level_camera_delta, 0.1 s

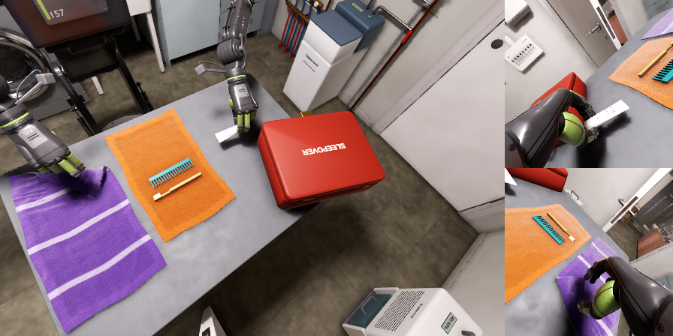R -373 637 301, 0 100 1, 76 0 -65, 40, tips 15 19 124, 24 75 125, 7 74 125, -10 40 66, -21 39 60. L 66 666 489, 11 96 -26, -39 28 88, 19, tips 15 -27 124, 23 -61 125, 6 -61 125, -10 -42 56, -22 -42 51. Base. Camera 737, 15 88 45, 99 -16 0

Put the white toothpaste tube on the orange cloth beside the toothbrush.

R500501499500500500501t500500500m500500500l501500500 L460497466500495500485t501490498i499505499m500505498r500500500l500500500 B500500500
